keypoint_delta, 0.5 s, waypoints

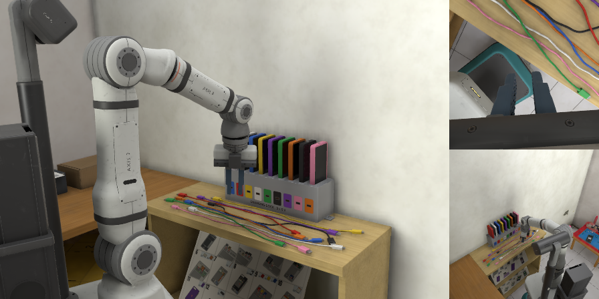R 13 407 1203, -4 99 10, 100 5 -4, 19. Camera 532, -1 24 97, 100 4 0

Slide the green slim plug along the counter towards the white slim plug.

R582549442493499481481497525
